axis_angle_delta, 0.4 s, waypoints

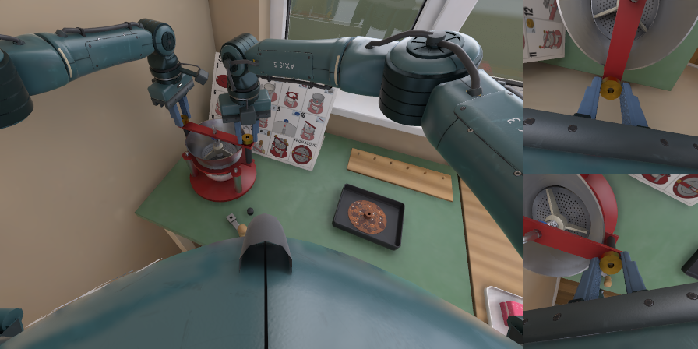R 541 44 209, 0 0 -100, 21 -98 0, 29. L 616 229 210, 1 1 -100, -93 37 0, 27. Base. Head 1 53. Camera 104 1 623, 61 1 -79, 1 -100 0

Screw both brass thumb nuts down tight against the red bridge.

right position: 0.0 0.0 0.0; rotation: -0.01 0.00 -1.00 47.9; gripper: 2.0
left position: 0.0 -0.1 0.0; rotation: 0.00 0.02 -1.00 47.9; gripper: 2.1
base: 0.0 0.0 0.0
head: 0.0 -0.1
